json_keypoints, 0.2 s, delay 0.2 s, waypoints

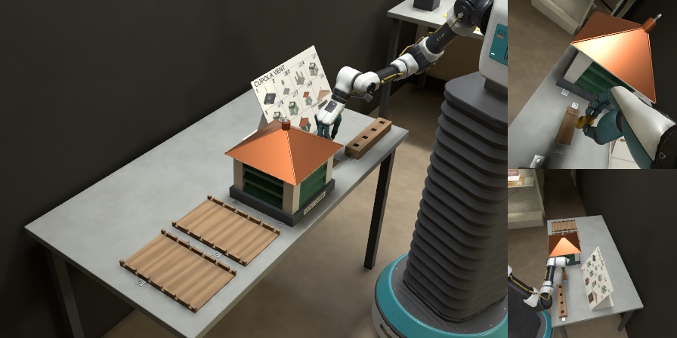R 385 -375 112, -3 -2 -100, 98 21 -3, 17, tips 15 29 124, 24 60 125, 6 60 126, -10 42 56, -22 42 51. Base. Camera 1499 984 1222, -41 -70 -58, -86 50 1
{"arm": {"points": [388.6, -372.6, 232.3, 366.8, -378.6, 113.0, 402.7, -370.7, 111.7], "thumb": [15.2, 28.5, 124.2], "index": [24.1, 60.4, 125.1], "middle": [6.1, 60.2, 125.5], "ring": [-10.0, 42.0, 56.5], "little": [-21.9, 41.6, 51.0]}, "base": [0.0, 0.0, 0.000]}

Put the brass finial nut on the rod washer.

{"arm": {"points": [460.4, -361.1, 326.0, 439.8, -372.1, 207.8, 459.1, -362.0, 205.6], "thumb": [16.2, 44.7, 119.4], "index": [22.6, 53.4, 122.9], "middle": [5.7, 52.1, 122.1], "ring": [-10.6, 42.5, 55.9], "little": [-21.4, 41.2, 50.7]}, "base": [0.2, -0.1, 0.000]}
